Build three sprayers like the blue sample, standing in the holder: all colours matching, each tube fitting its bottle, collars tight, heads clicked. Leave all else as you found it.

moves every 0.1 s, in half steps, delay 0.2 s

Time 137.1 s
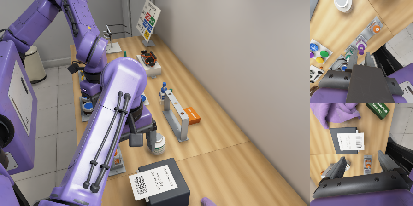C537 R486608340500600500411500454094e460582265 L460614386500600500437500422023e421540459

L500514500
L499516502
L499518502
L500518500
L500522500
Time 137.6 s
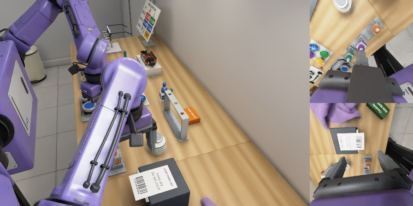C537 R486608340500600500411500454094e460582265 L460616386500600500437500422000e422542459

L500526500
hold
hold
hold
L498506499
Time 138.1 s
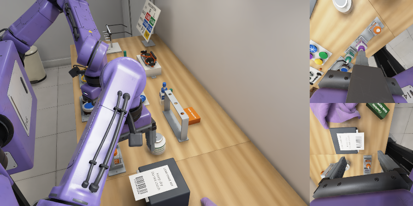C537 R486608340500600500411500454094e460582265 L460618386501600500438500422000e422542459

L499494502
L503484505
L507476511e494498511
L520474530499502497500e492504525
L535478553499502497535e490510539
L552490578497504497500e487520553
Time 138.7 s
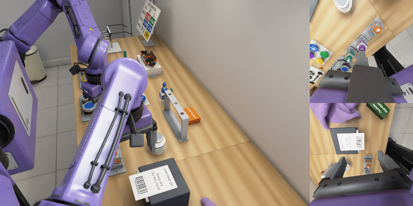C537 R486608340500600500411500454094e460582265 L461615387500600500437500422000e421542460

L563502592497504497500e490530558
L568510600497504497500e490536558
L570514603497504495500e491538554
L568514602497504495500e491538548
L568514600497504495500e493538542
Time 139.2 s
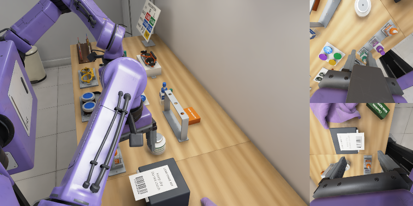C537 R486608340500600500411500454094e460582265 L474614406502600497435499424035e419548473

L568514600497504495500e495538534
L570516601497504495500e497538528
L568514602497504495500e501538523
L568514602497504495500e505538518
L568512600497504495500
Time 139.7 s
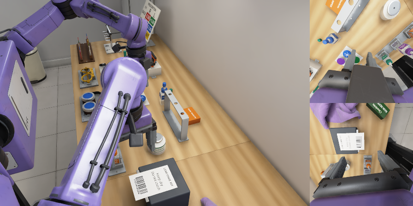C537 R486608340500600500411500454094e460582265 L492618432506600494432499427035e418558481

L568514600497504495500
L570514601497506495500
L569518598497506495500
L565528592497504495500e530548485
L559542584497502495500e532550479
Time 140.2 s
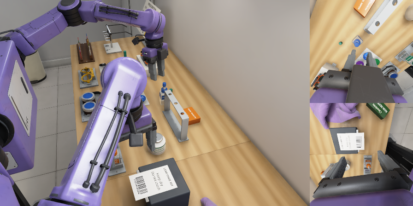C537 R486608340500600500411500454094e460582265 L507621456508599491429499429035e421565481

L548564566497502495500e532554479
L537580548
L523584526
L513574513
L505552504
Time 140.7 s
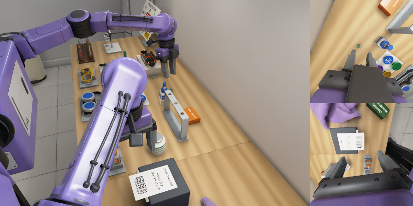C537 R486608340500600500411500454094e460582265 L517634470510599489428499431035e428577477

L502532501
hold
L501506498
hold
hold
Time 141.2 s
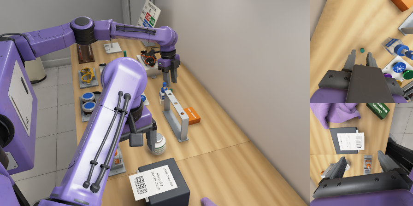C537 R486608340500600500411500454094e460582265 L518643471511599489428500431035e428581476

hold
L501504498
L500510494
L501522492500502500500
L501530492
L499532496
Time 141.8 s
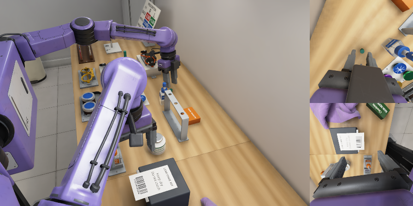C537 R486608340500600500411500454094e460582265 L518644470511599489428500431035e429581476

L499528497
L498518499
L500510500
hold
L500502500
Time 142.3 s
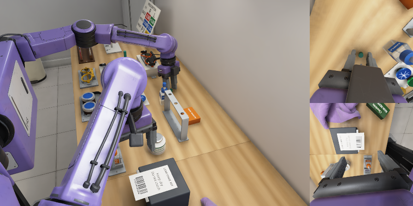C537 R486608340500600500411500454094e460582265 L518650469511599489427500431035e429584475

hold
L500500500500500500465
hold
hold
hold
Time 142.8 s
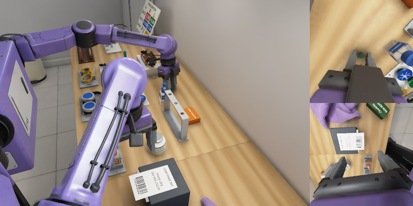C537 R486608340500600500411500454094e460582265 L518651469511599489427500431014e429584475

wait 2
L500496500
L500490500
L496472499
L493450496e489480513
L487422489
L481400481
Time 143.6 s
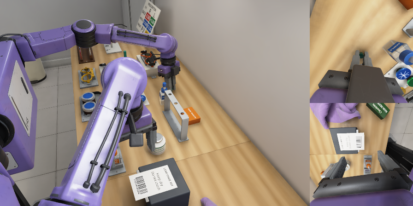C537 R486609340500600500411500454094e460582265 L518648469511599489427500431014e428581476

L468392471
L455398456
L441418443e457450534
L427442428497500501500e452460537
L415464418e453466535
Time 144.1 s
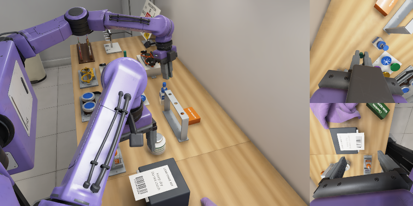C537 R486608340500600500411500454094e460582265 L510624461512599489428501431014e421569483

L409480412e455468529
L406490408e461474523
L406494406e465474516
L406496406e472474510
L406494406e478472503
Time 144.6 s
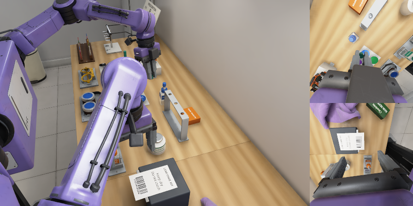C537 R486608340500600500411500454094e460582265 L492619444512599489428501431014e410561490

L404494408e484472499
L404494408e487472494
L406494408e494470487
L408496409e500468481
L416500416499500502500e505470478
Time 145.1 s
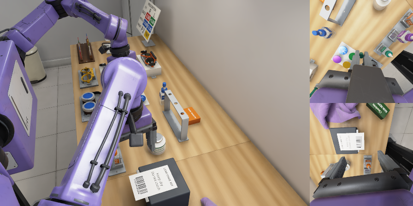C537 R486609340500600500411500454094e460582265 L471617423512599489428501431014e406555489

L432510432e509478478
L452516453e511490485
L475520475
L489516490
hold
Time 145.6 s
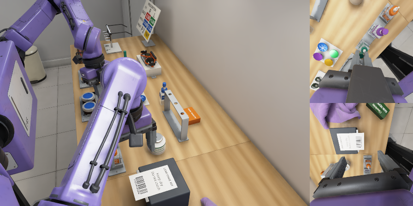C537 R486608340500600500411500454094e460582265 L455619407511599489428501431014e408550485

hold
L500500500
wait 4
L500504500
L498510499
L498516499
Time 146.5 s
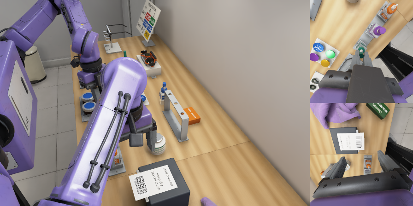C537 R486608340500600500411500454094e460582265 L454621407511599489428500431014e408551485

L498518499
L498516499
L498512499
hold
L500506500500500500511
